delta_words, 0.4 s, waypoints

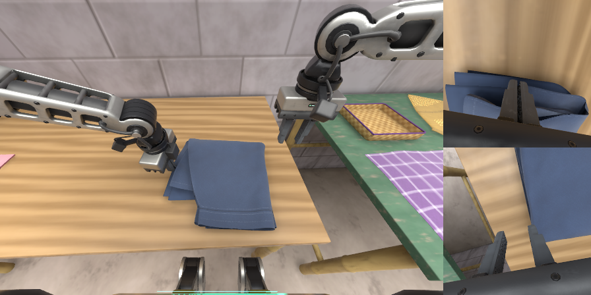R 171 258 264, 0 100 0, -100 0 4, 33. L -160 387 268, 2 99 14, 13 -14 98, 3. Base. Head 0 48. Camera 1235, 0 74 67, 100 0 0

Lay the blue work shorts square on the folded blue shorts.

R right 0 L left 3 up 3 near 6 ccw 1 close 1 B500500500
